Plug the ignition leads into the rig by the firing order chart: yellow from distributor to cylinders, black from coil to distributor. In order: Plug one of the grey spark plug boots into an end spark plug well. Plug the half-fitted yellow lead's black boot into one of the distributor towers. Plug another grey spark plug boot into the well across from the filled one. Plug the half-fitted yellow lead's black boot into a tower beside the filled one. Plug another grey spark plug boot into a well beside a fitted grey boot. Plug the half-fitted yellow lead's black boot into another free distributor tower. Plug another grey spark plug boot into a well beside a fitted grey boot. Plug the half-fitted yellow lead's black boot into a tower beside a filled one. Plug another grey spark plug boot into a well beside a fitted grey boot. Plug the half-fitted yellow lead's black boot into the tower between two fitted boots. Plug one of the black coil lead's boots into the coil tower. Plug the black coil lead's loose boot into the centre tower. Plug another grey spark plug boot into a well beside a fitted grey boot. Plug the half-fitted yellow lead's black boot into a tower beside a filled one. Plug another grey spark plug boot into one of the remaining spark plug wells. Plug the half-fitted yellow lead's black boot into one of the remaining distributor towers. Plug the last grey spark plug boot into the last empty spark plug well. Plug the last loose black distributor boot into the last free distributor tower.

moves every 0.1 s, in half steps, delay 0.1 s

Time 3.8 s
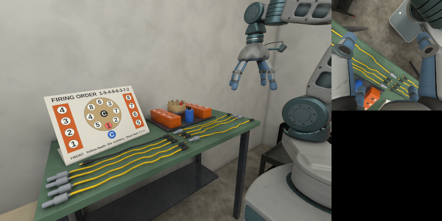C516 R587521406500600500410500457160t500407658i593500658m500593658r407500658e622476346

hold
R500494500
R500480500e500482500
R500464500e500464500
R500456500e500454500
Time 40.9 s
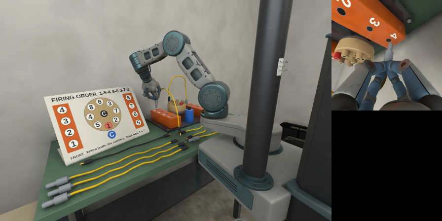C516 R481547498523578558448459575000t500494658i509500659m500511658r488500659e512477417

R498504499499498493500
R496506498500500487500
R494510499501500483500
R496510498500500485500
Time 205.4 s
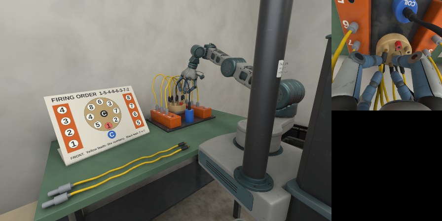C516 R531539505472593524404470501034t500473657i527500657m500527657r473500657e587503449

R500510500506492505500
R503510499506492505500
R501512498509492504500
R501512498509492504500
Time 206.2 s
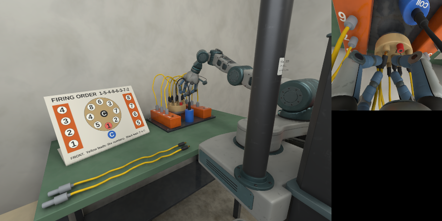C516 R531543504462587531407465487034t500473657i527500657m500527657r473500657e593514439

R499506502505496503500e505506480
Rt500504500i495500500r504500500e502500486
Rt500504500i495500500m500495500r504500500
Rt500504500i495500500m500495500r504500500
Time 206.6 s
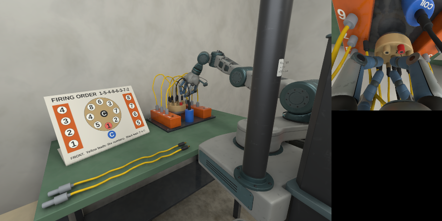C516 R531544504460586533408464483026t500477657i522500657m500522657r477500657e594515434

Rt500504500i495500500m500495500r504500500
Rt500505500i495500500m500495500r505500500
Rt500505500i495500500m500495500r504500500
Rt500505500i495500500m500495500r505500500
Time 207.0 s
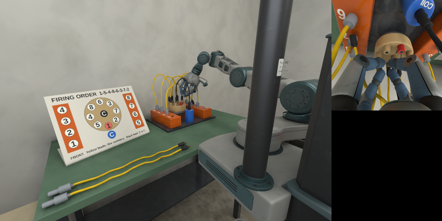C516 R531544504460586533408464483015t500483657i517500658m500517657r482500657e594515434

Rt500505500i495500500m500495500r505500500
Rt500505500i495500500m500495500r505500500
Rt500505500i495500500m500495500r505500500
Rt500505500i494500500m500494500r505500500
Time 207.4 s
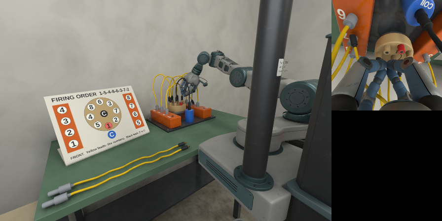C516 R531544504460586533408464483005t500488658i512500658m500512658r487500658e594515434

Rt500506499i493500499m500494499r506500499
Rr507500499
Rt500505497i492500496m500492496r507500497
Rt500507497i490500495m500490495r508500496
Re501494489
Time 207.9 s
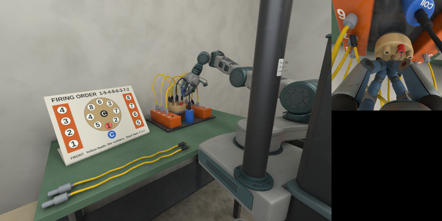C516 R531544504460586533408464483002t500490659i511500660m500511659r489500659e594515434

Rr508500496
Rt500506497
Ri491500495m500491496e500492491
hold
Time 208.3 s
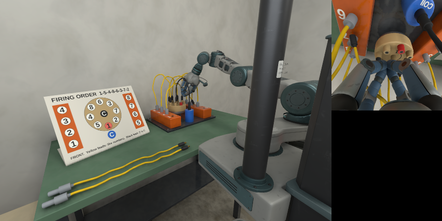C516 R531544504460586533408464483001t500490659i511500660m500510659r489500659e594514433

Rr507500496
Rt500505497e500494491
Rm500492496
R499506497i492500495
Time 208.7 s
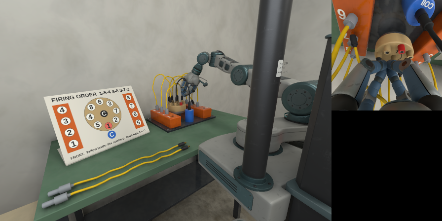C516 R531544505460586533408464484001t500490659i511500659m500510659r488500659e594512431

R502516501e501508489
R502518501t500505497e500502491
R498516499i492500496e498504490
R500516500e499508493
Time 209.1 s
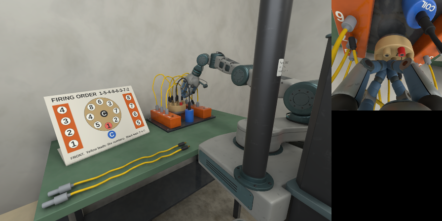C516 R531546504460586533408464483001t500490658i511500659m500510659r488500659e594513430

R500518500e499508493
Rm500493495e500500491
Rt500504497r506500496
hold
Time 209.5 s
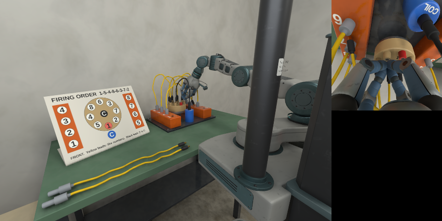C516 R531549504460586533408464484001t500490658i511500659m500510659r489500658e594514428

Ri493500496m500493496
Rt500504498r506500497
Re500488496
Re500468487
Re500454480
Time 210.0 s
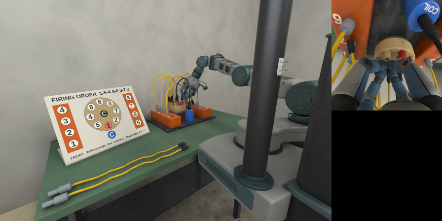C516 R531549505460586533408464484002t500489657i511500658m500510658r488500658e594513427

Rm500494497e502442477
Re503438479
Re503438488
Ri494500497e505438494
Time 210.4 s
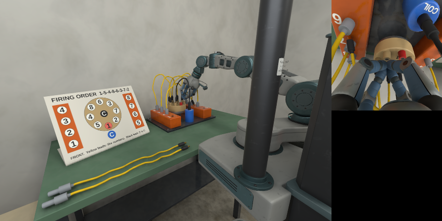C516 R531549504460586533408464483002t500489657i511500658m500510658r488500658e594501423

Re505440498
Rt500503498e504444502
Re503450503
Re502452505
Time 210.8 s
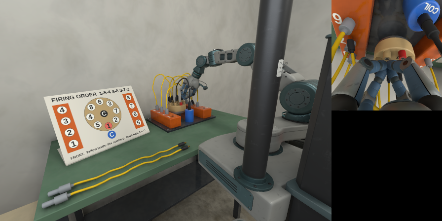C516 R531549505460586533408464483002t500489657i511500658m500510658r488500658e595489423

Re502452505
Rr505500497e498460510
Re498462510
Rt500501500i499500499m500499499r503500500
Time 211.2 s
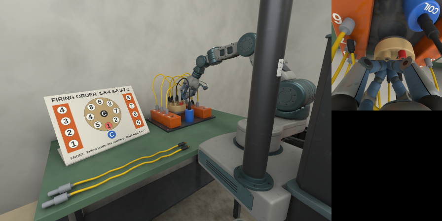C516 R531549504460586533408464483002t500489657i511500658m500510658r488500658e595479424

Rr502500500
Rr503500500
Rr504500499
Rt500498499i500500498m500500498r502500498
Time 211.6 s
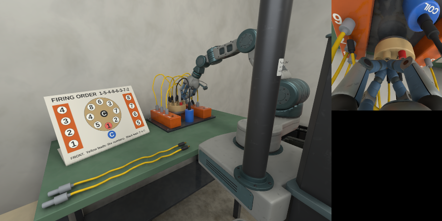C516 R531549504460586533408464483004t500489658i512500658m500512658r488500659e595476425

Rt500500498i497500497m500497497r505500496
hold
hold
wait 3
R511490494503502495500
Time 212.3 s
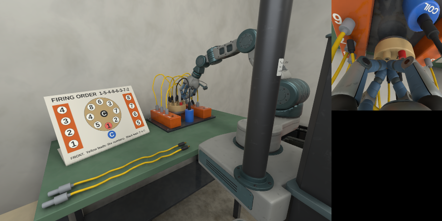C516 R531549504460586533408464483004t500488656i512500657m500511657r489500657e595477425

R522480486508506488500t500499500i500500499m500500499r501500499
R528476487511508485500t500493501i506500500m500507500r495500500
R529480494510508483500t500490501i510500501m500511501r491500500
R528486502511508481500m500511501r491500500
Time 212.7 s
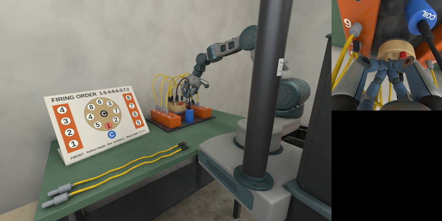C516 R534547503466587537406469485006t500487656i513500657m500512657r488500657e596474420

R526492505511506481500i505500501m500506501
R526496510511506481500t500499500r497500500
R526498514511508481500t500501500m500499500
R524502515509508480500i499500500r501500500
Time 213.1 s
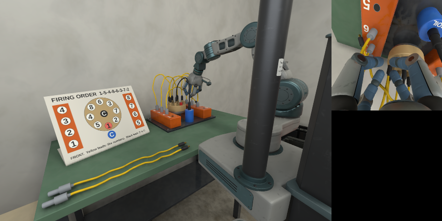C516 R541544504481587546402485488025t500478657i521500658m500522658r479500657e594472417

R522502514509508480500
R522502514510508483500t500501500m500499500
R518502513509506484500m500499500
R512502508507504490500t500504498i492500496m500493496r506500497
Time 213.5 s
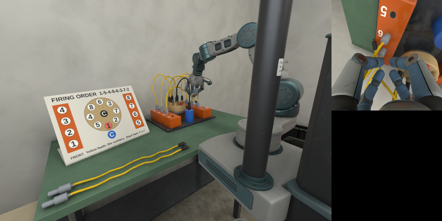C516 R547545508496585553400499493023t500479657i520500658m500521658r480500657e590473418

Rt500510495i483500491m500483491r516500492
Rt500502499i495500498m500495498r504500498
Rt500504498i493500497m500492497r507500497
Rt500507497i489500494m500488494r511500494
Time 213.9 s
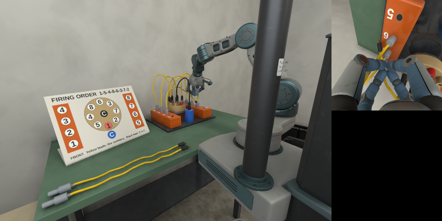C516 R548545509500583555400504495007t500486654i511500653m500512653r489500653e589473418

Rt500507497m500488494r511500494
Rt500493504i509500504m500508504r491500504
Rt500486504i516500505m500515504r484500505
R499496502503496499500t500485503i517500504m500516503r483500504
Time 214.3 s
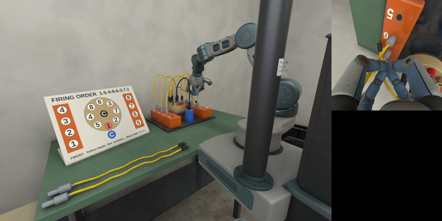C516 R548545509500583555400504495005t500487654i510500653m500512654r489500653e589473418

R498494504506492496500t500487501m500511502
R497494505507492494500t500491501
R497494505507492494500
R497494505509492495500t500496501
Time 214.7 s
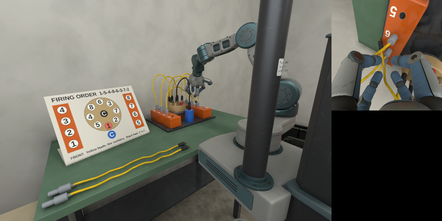C516 R548544509500582558401506491036t500471657i526500657m500526657r473500657e589473417

R499494506510490493500m500501500
R499494506508490493500t500499500
R497494505507490494500
R496494505509492495500t500500501
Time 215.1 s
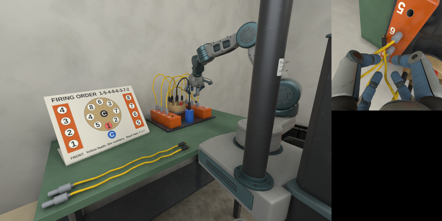C516 R547543511499578562402511485039t500469658i527500657m500527657r472500657e589473416

R498494504509492495500t500501501
hold
Rt500501500
Rt500501500
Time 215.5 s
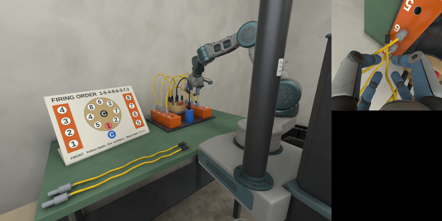C516 R547542511498575566403515480037t500471658i527500657m500527657r472500657e589472415

hold
Rt500501500
R497506505t500505500i495500500m500495500r504500500
R493514515
R493522521
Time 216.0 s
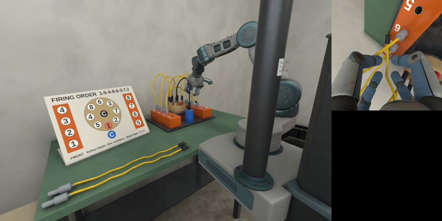C516 R547542512498575566403515480034t500474658i527500657m500527657r473500657e589472416

R494524522t500503499i496500499m500496499r503500499
R495522520t500501500i499500500m500499500r502500500
R497520521
R498516514t500504501i496500501m500496501r503500501
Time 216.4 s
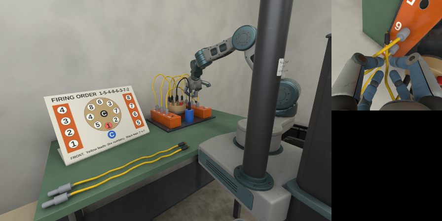C516 R545547516498575566403515480024t500478657i522500657m500522657r477500657e586475420

R498508508t500505500m500496500r504500500
Rt500505500i495500500m500495500r504500500
Rt500506500i494500500m500494500r505500500
Rt500505500i494500500
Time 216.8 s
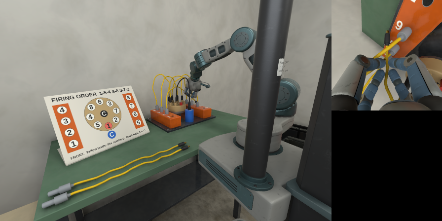C516 R545548518498575566403515480015t500484657i518500658m500518657r481500657e585476422

Rt500505500i495500500m500495500r504500500
Rt500505500i494500500m500494500r505500500
Rt500505500i494500500m500494500
Rt500506499i494500499m500494499r505500500
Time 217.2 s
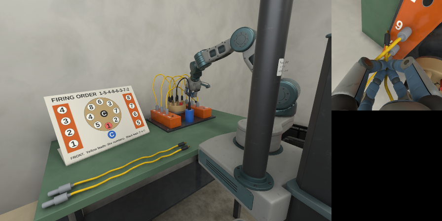C516 R545548518498575566403515480004t500489658i512500658m500512658r486500657e585476422

Rt500507499i492500499m500493499r505500500
Rt500507499i491500498m500492499r506500500
Rt500508499r507500499
Rt500508498i490500497m500491498r508500499
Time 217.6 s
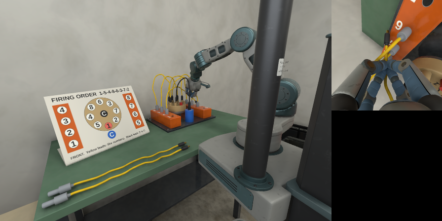C516 R545548518498575566403515480001t500491660i511500661m500511660r487500659e585476422

Rr510500498
Rr511500497
Rt500512494i484500492m500485492r513500493
Rt500523486i468500480m500469480r529500481
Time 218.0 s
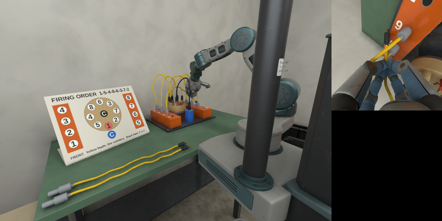C516 R545548518498575566403515480000t500491661i511500662m500510661r488500661e585476422

Rt500534476i453500461m500454462r544500463
Rt500541466i445500445m500446446r552500448
Rt500540467
R497492497498500504500
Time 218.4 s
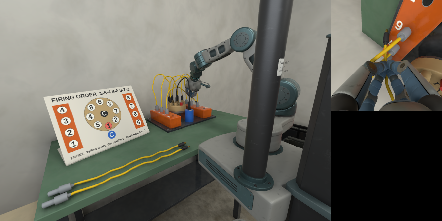C516 R545548518498575566403515480000t500493660i510500661m500509661r489500660e585476422

R490480489498500510500t500539468
R485468480495500515500
R486462474494500522500e528492473
R491464472493500525500
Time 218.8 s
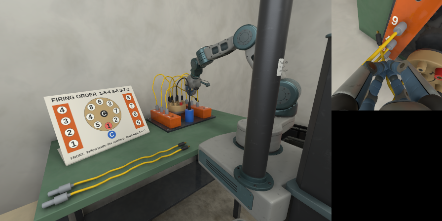C516 R543544515492576564402507480000t500494660i510500661m500508660r490500660e588474419

R496466470490500526500
R498470471489500528500
R503472470488502530500
R507472470489502528500
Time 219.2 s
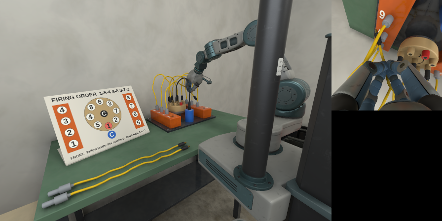C516 R541537509478577560403486481000t500494660i510500661m500508660r490500660e595471413

R505476474491500524500
R500484480492498518500
hold
R501498498
